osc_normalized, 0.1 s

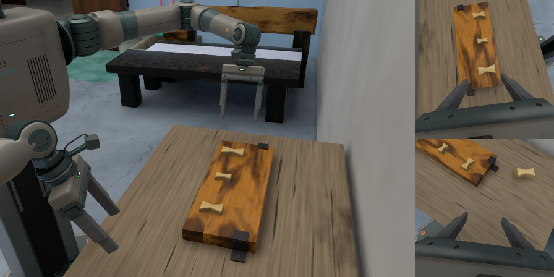R 507 -122 129, 30 27 -91, 67 -74 0, 100. L 530 436 152, 11 -36 -93, -96 -29 0, 98. Base. Camera 986 -483 684, -46 73 -51, 85 52 -2

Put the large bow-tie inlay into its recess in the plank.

[0.000, 0.000, 0.000, 0.000, 0.000, 0.000, -0.56, -0.001, 0.027, 0.027, 0.000, 0.000, 0.000, -0.53, 0.000, 0.000, 0.000]
